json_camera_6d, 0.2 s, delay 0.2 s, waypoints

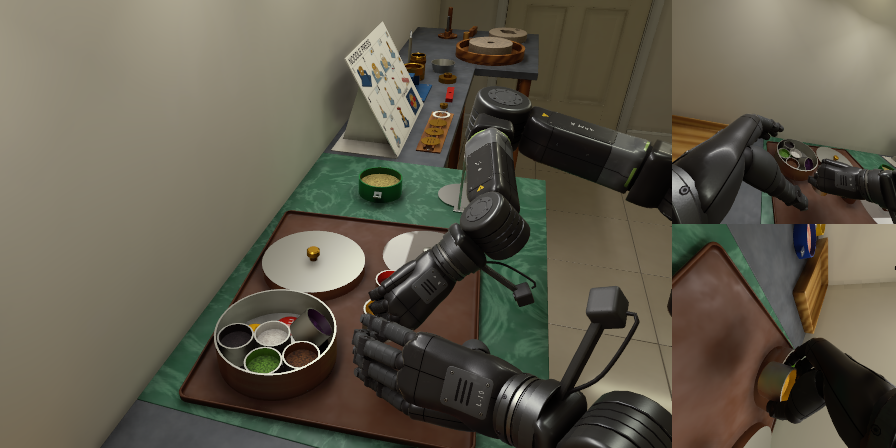R 69 143 831, -48 36 80, -56 57 -60, 36, tips 15 11 124, 14 78 125, 6 46 62, -10 43 56, -22 41 51. L 89 120 579, -8 -4 100, 97 22 9, 96, tips 15 12 123, 21 -106 124, 4 -106 125, -13 -107 122, -28 -104 102. Camera 676, -1 -84 -54
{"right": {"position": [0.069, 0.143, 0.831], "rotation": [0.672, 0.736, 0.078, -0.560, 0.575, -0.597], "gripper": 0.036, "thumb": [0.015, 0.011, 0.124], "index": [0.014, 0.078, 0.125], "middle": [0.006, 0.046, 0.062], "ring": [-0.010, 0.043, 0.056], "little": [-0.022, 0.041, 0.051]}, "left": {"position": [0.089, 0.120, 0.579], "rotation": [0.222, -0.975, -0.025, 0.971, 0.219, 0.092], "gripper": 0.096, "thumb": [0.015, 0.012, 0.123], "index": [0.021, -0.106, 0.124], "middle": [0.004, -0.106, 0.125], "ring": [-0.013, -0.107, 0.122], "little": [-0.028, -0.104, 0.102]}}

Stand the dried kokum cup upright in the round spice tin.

{"right": {"position": [0.074, 0.200, 0.865], "rotation": [0.677, 0.730, 0.093, -0.551, 0.587, -0.593], "gripper": 0.022, "thumb": [0.016, 0.031, 0.122], "index": [0.016, 0.057, 0.121], "middle": [0.006, 0.046, 0.062], "ring": [-0.010, 0.043, 0.056], "little": [-0.021, 0.041, 0.052]}, "left": {"position": [0.089, 0.120, 0.580], "rotation": [0.223, -0.975, -0.024, 0.971, 0.220, 0.092], "gripper": 0.096, "thumb": [0.015, 0.012, 0.123], "index": [0.021, -0.106, 0.124], "middle": [0.004, -0.106, 0.125], "ring": [-0.013, -0.107, 0.122], "little": [-0.028, -0.104, 0.102]}}
